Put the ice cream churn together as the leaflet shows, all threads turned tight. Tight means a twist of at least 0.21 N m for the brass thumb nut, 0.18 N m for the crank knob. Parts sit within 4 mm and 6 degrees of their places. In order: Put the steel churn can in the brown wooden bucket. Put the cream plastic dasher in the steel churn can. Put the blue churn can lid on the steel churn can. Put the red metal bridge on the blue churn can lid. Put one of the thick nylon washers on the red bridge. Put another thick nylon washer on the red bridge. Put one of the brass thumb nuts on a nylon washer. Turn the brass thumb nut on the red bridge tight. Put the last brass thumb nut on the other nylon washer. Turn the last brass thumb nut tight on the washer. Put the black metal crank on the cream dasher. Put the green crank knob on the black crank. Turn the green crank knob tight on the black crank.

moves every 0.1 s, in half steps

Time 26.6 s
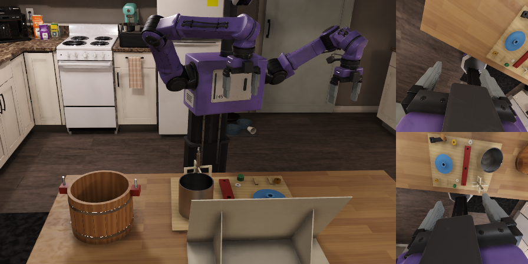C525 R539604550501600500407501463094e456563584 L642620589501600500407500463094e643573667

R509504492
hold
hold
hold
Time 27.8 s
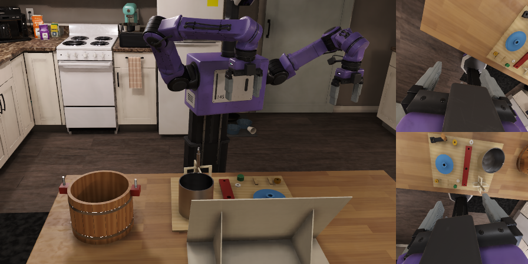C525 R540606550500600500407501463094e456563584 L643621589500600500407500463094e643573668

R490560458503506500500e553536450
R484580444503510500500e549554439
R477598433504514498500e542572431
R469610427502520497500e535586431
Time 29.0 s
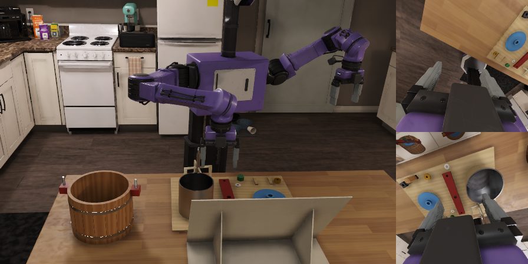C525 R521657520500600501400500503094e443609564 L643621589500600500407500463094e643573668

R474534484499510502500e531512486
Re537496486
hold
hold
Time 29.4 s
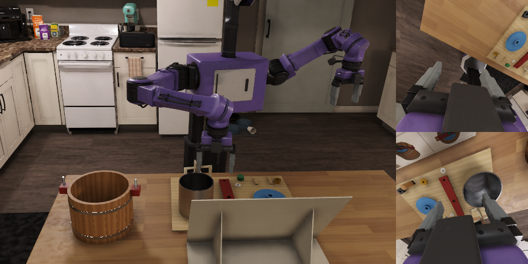C525 R519659519500600500400500506094e442612565 L643621589500600500407500463094e643573668

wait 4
R497506498
R497506495
hold
hold
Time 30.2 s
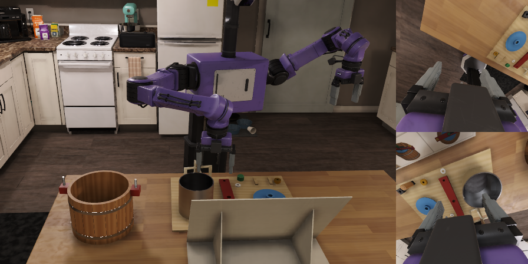C525 R518659518500600500400500506094e442612565 L643621589500600500407500463094e643573668

R498504499
R498504499
hold
R498506499500500500477
R497520500500504500500
R496538502500508500463
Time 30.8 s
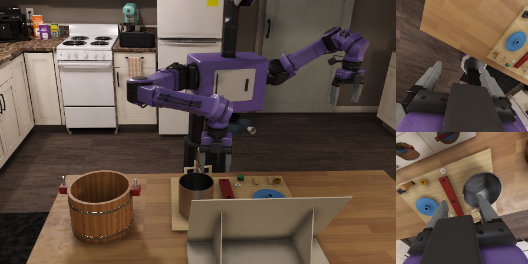C525 R518660519500600500400500506071e442612565 L643621589500600500407500463094e643573668

R495560503501512498500
R495574503501514498495
R495578503
R496574502500506500500
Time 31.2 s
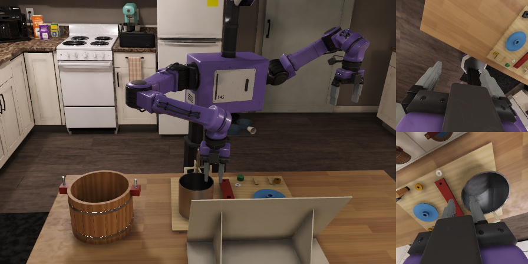C525 R518671520500600500401500513036e441617565 L643621589500600500407500463094e643573668

R497556500
R498540499
R500522497
R500512497
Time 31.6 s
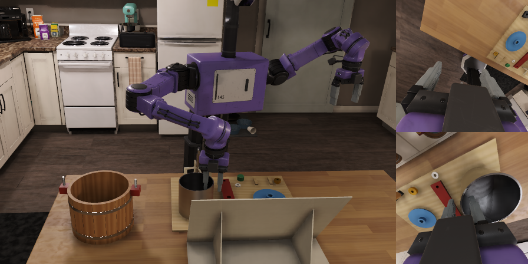C525 R518678520500600500401500514036e441619565 L643621589500600500407500463094e643573668

hold
R498504499501500498464
hold
hold
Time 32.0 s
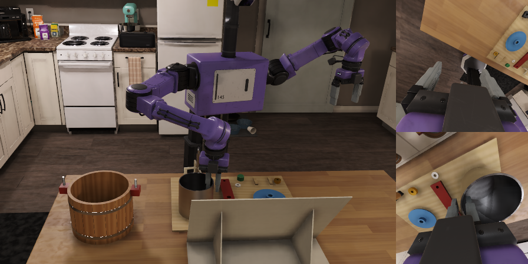C525 R518678520500600500401500514006e441620565 L643621589500600500407500463094e643573668

R498504499500500500500
hold
hold
R497486498
R497466498
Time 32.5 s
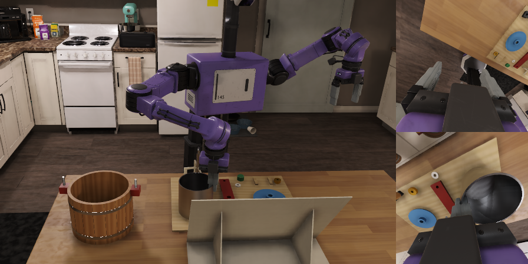C525 R518678520500600500401500514004e441619565 L643621589500600500407500463094e643573668

R498428499500506500500e535466485
R498398499502516501500
R496376499502544501500
R487372497500574500500
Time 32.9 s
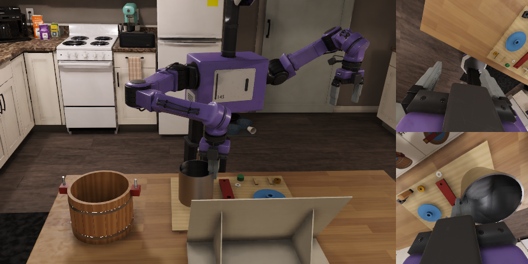C525 R517663520500600500403500524004e440614565 L643621589500600500407500463094e643573668

R463384496500598500500
R432402492500610500500
R406416489500614500500e490468510
R392426488500616500500
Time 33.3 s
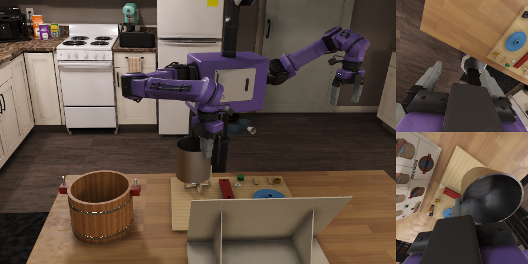C525 R509645519500600500434500575004e436608568 L643621589500600500407500463094e643573668

R386432489502616501500
R383438489502616501500
R382450488502616501500
R378462487502616501500
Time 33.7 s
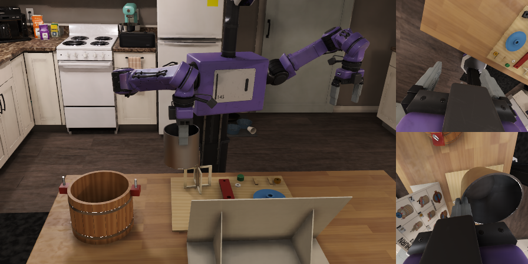C525 R489634518500600499496501600004e427607575 L643621589500600500407500463094e643573668

R373476486502614501500
R369488485500614500500
R366496485501614498500
R366502485501614498500
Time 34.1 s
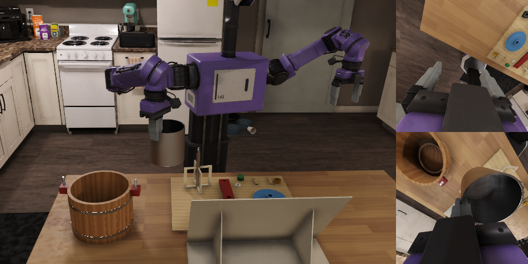C525 R468630516500600499560501580004e419608581 L643621589500600500407500463094e643573668

R366502485503614500500
R369502485503614500500
R369502485503614500500
R368502482501614498500
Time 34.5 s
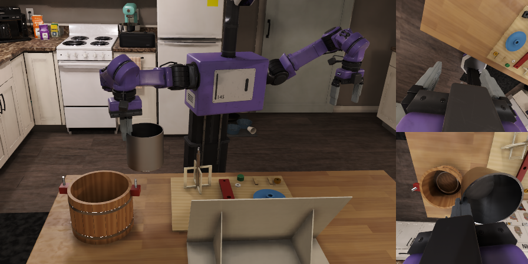C525 R445630514500600500597500525004e414609586 L643621589500600500407500463094e643573668

R367504481500614500500
R371506479500610500500e498500503
R387520482501602498500
R410536485501586498500
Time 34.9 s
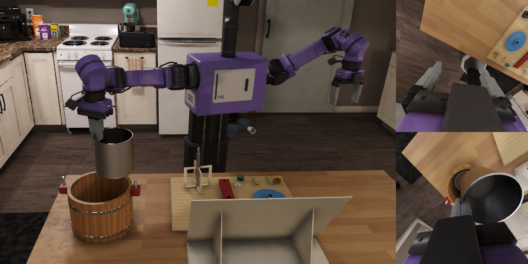C525 R423631512500600500591500460004e414610587 L643621589500600500407500463094e643573668

R443544488501562498500
R470544489500536500500
R490532490500516500500
hold
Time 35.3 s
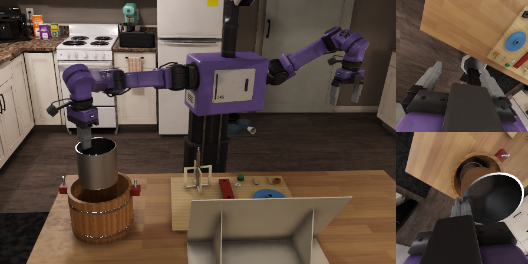C525 R415638511499600500576501435004e413612588 L643621589500600500407500463094e643573668

R501508493
R501504493501500498500
hold
R499502492500500497500
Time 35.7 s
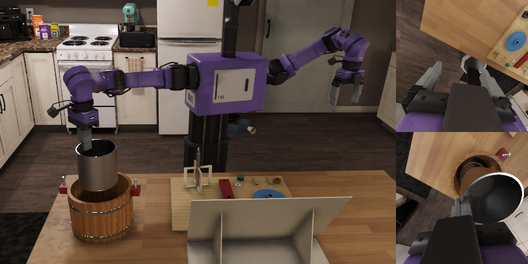C525 R416638511499600500575501434004e413612588 L643621589500600500407500463094e643573668

hold
hold
hold
R502518491
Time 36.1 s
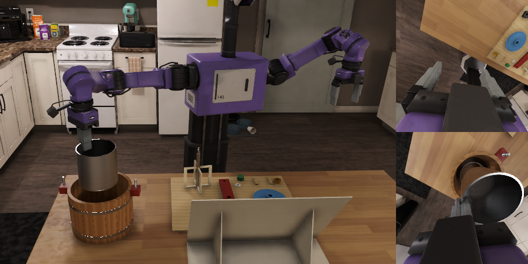C525 R416638511499600500575500434004e413612588 L643621589500600500407500463094e643573668

R502536491
R502564491
R501584493
R499602494
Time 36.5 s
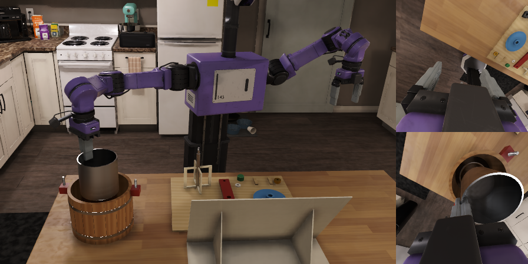C525 R416649511499600500575500434004e412614590 L643621589500600500407500463094e643573668

R501610493
R501610493
R501606493
R501588493
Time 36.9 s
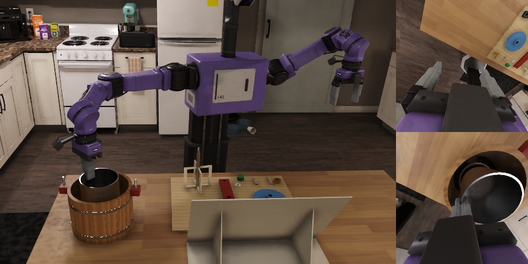C525 R416667511499600500575500434004e410617592 L643621589500600500407500463094e643573668

R499570494
R499550494
R499540494
R499534494
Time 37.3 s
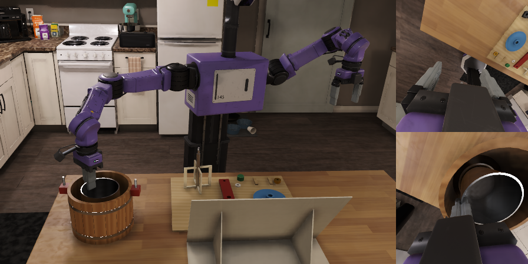C525 R416675511499600500575500434004e410618592 L643621589500600500407500463094e643573668

R499532492
hold
hold
R499508494
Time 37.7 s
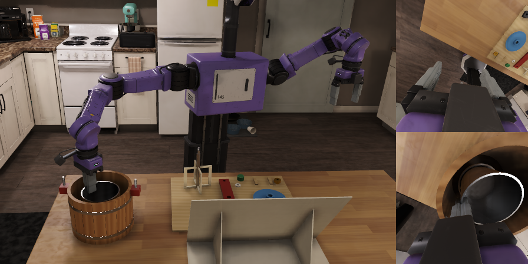C525 R416677511500600500575500434004e411618591 L643621589500600500407500463094e643573668

hold
hold
hold
R498510493501500498513
hold
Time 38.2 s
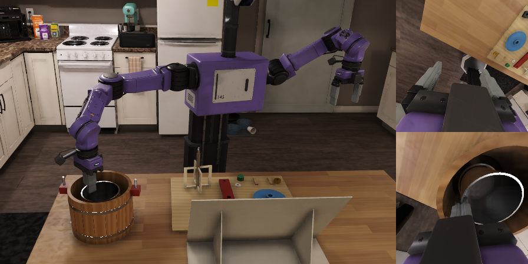C525 R416677511500600499575500434016e410618591 L643621589500600500407500463094e643573668

hold
hold
R499498492
R499480492503498500500
R504450495501496498500
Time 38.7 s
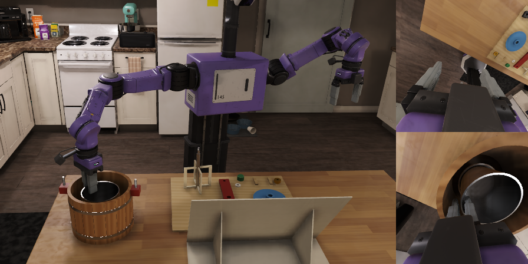C525 R416676511500600499575500434017e410618591 L643621589500600500407500463094e643573668

R512418502501492498500
R540410517501484498504
R581428539501474498500
R616456559503464500508
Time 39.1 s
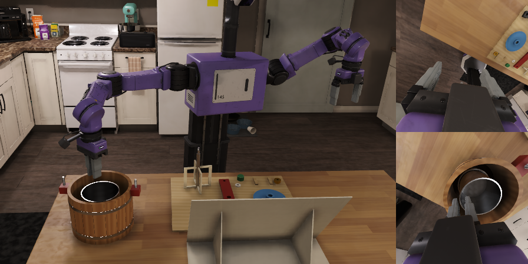C525 R422662514500600499580500440017e408616595 L643621589500600500407500463094e643573668

R638476571503458500500
R644486573503454500512
R647490576501454498500
R647490576502454497504
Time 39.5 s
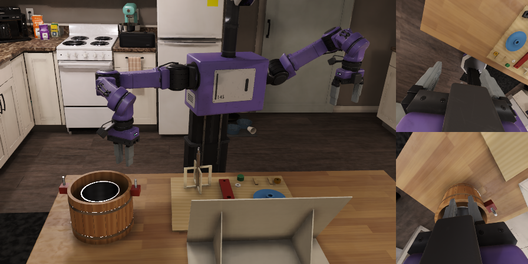C525 R446658526499600499592500462029e405616600 L643621589500600500407500463094e643573668

R645488577502454497500
R647488576504454498503
R648488577503454500500
R648490577503454500504e551488413 Le526532531
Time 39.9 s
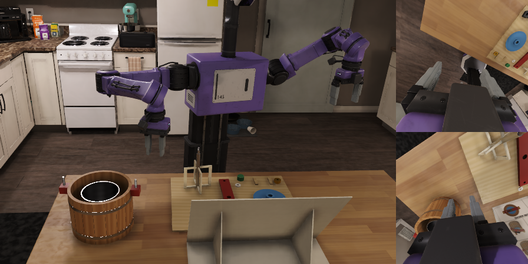C525 R470655539499600499599501487036e406616598 L643621589500600500407500463094e643573668

R647490576501454498500e565488399
R641490574502456497503e578490389
R627490568502460497500
R606492556502466497500
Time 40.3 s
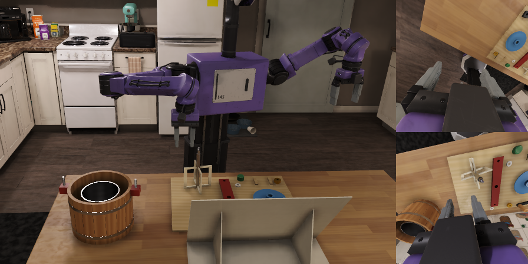C525 R494653552499600499599501513043e413615588 L643621589500600500407500463094e643573668

R577496541502476497500
R548500526501484498500
hold
R508504503
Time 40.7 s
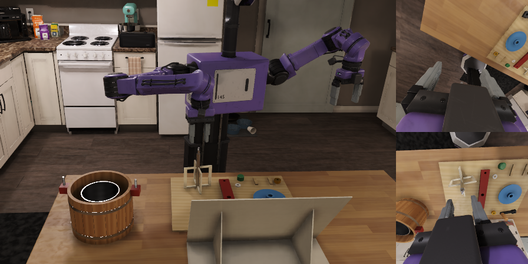C525 R505651558500600499597501524043e418614582 L643621589500600500407500463094e643573668

hold
hold
hold
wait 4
R497504495
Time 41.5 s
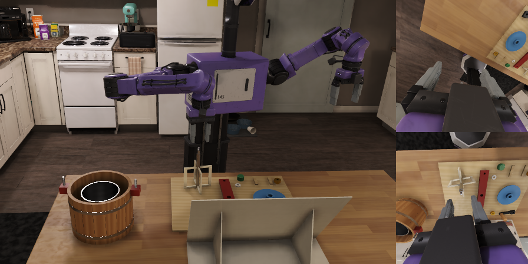C525 R506652558500600499597500524043e418614581 L643621589500600500407500463094e643573668

hold
R497504495
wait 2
R496520499
R494538501
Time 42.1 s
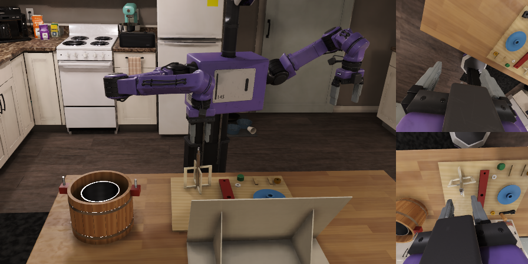C525 R505652558500600499597500524043e418614581 L643621589500600500407500463094e643573668

R495560503
R495572503
R496580502
R496578502
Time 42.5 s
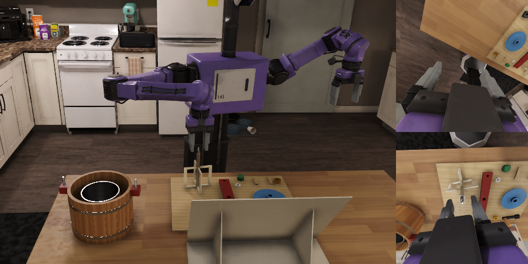C525 R505662559500600499597501524043e417617583 L643621589500600500407500463094e643573668

R497572500501500498500
R498564499
R497550498
R497534498
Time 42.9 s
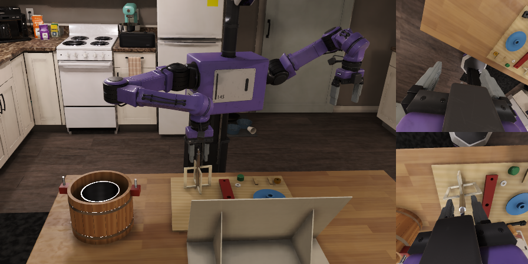C525 R505673559500600500597500524043e417619583 L643621589500600500407500463094e643573668

R497520498
hold
hold
R498504496500500500460
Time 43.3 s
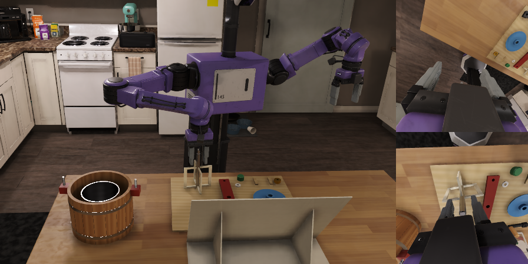C525 R505675559500600500597500524043e417620583 L643621589500600500407500463094e643573668

R498504496501500498460
R498504496501500498469
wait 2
R498504499
hold
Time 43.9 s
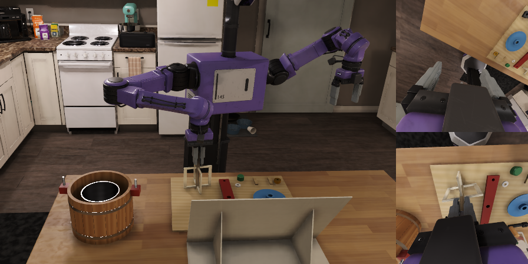C525 R505675559500600500597500524013e417620583 L643621589500600500407500463094e643573668

hold
hold
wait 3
R492488494
R481470485503502500500
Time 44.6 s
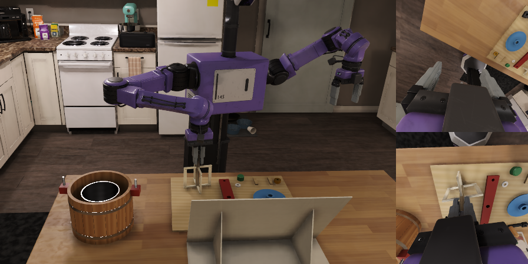C525 R505674559500600500597500524013e417620583 L643621589500600500407500463094e643573668

R458446466503504500500
R433430449502506501500
R410420433500508500500
R396412422500510500500
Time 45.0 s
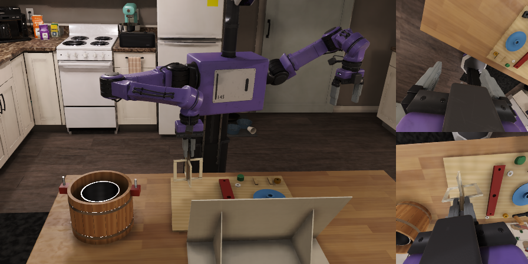C525 R494662551500600500598500520013e413616588 L643621589500600500407500463094e643573668

R390410417500510500500
R389408414500510500500
R390408413500510500500
R389406412500510500500
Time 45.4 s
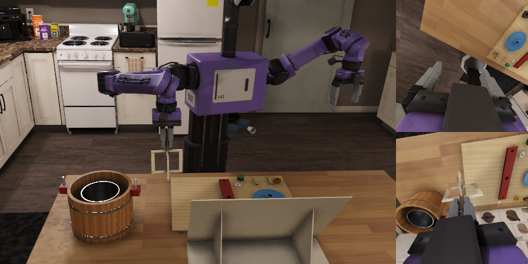C525 R475646537500600500599500514013e409614593 L643621589500600500407500463094e644573668

R389408412500510500500
R387412410500510500500e532476454
R384422408500512500500e537472450
R381440403500510500500e541466448
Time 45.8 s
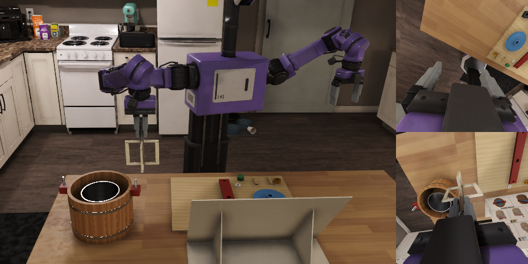C525 R455631523501600500600499508013e411612590 L643621589500600500407500463094e644573668

R376468399500510500500
R373496396499510502500
R382526401499510502500
R397546411500508503500
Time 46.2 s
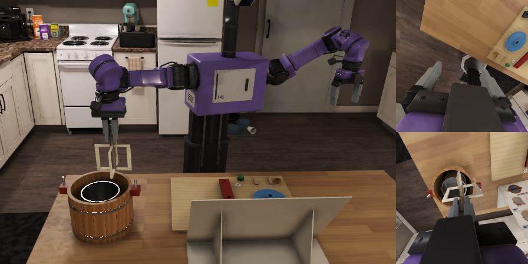C525 R435630507501600500600499502013e417608583 L643621589500600500407500463094e643573668

R427552434
R455546454
R478530473499500502500
R491518483
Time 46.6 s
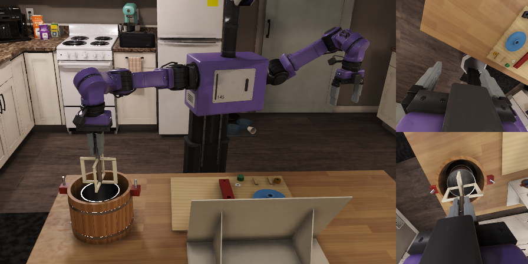C525 R427637501500600500600500500013e422609579 L643621589500600500407500463094e643573668

hold
R497504490
hold
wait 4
R499516492
